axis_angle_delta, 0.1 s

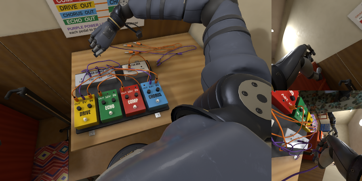R 558 -148 165, 49 49 -72, -65 75 6, 0, tips 19 35 106, 19 55 108, 7 45 63, -10 43 56, -22 42 51. L 520 285 228, 86 0 -50, -50 0 -86, 33, tips 15 -13 110, 15 -80 110, 7 -43 74, -10 -40 66, -21 -39 60. Base. Head -36 58. Camera 106 -40 532, 43 -31 -85, -59 -81 0

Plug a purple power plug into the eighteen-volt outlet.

right position: -1.3 -0.1 0.4; rotation: 0.39 -0.49 0.78 9.0; thumb: 0.1 0.9 -0.5; index: 0.2 -0.8 -0.5; middle: 0.0 0.0 0.0; ring: 0.0 0.0 0.0; little: 0.0 0.0 0.0
left position: 0.0 0.0 0.0; gripper: 3.4; thumb: 0.0 0.0 0.0; index: -0.1 -0.1 0.0; middle: 0.0 0.0 0.0; ring: 0.0 0.0 -0.1; little: 0.0 0.0 0.0
base: 0.0 0.0 0.0
head: 0.1 -0.1
